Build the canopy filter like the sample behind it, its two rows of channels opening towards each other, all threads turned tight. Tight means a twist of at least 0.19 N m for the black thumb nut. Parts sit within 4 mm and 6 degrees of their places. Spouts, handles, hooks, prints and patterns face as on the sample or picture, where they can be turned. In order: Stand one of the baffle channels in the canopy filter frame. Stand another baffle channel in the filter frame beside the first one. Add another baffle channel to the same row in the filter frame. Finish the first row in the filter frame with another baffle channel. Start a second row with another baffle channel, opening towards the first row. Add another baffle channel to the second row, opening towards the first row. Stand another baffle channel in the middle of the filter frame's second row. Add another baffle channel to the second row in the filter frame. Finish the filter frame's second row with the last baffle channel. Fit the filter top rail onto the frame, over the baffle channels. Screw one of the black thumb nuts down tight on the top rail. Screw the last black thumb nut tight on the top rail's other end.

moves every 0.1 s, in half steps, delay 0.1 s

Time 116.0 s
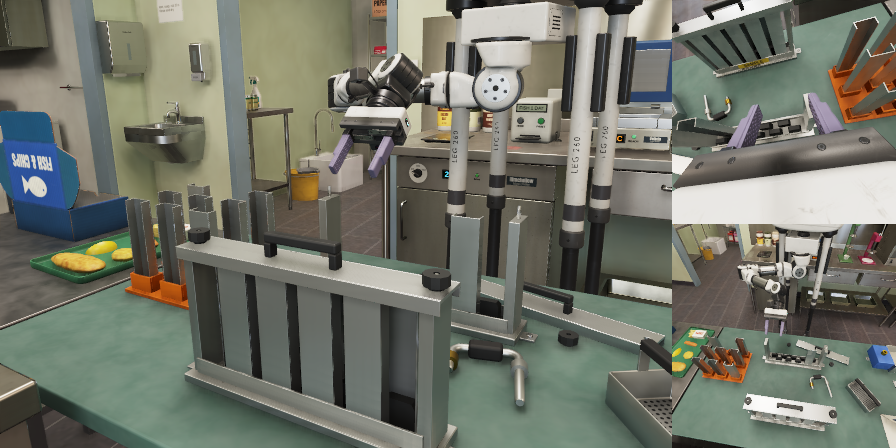C515 R499539482459564435415498552065e502513607

R398500561e530506573
R398504561e531504563
R400512562500500500500e528508553
R398506559e524502542
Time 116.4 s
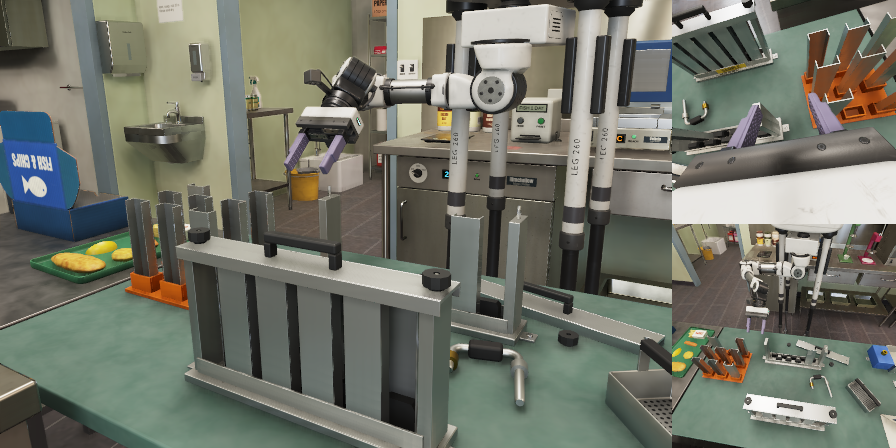C515 R479540495459564435415498552065e509514622

R400516562e521510534
R398510561e518506528
R400516562e514514521
R398514559e509514513
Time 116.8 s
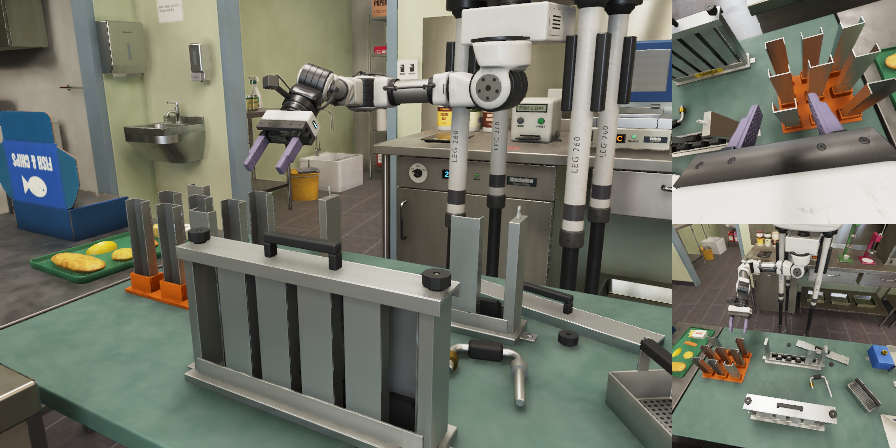C515 R458542507459563435415498552065e513515629

R398512559e505516506
R400514560e502520500
R411512555500500502500e498516496
R428510544
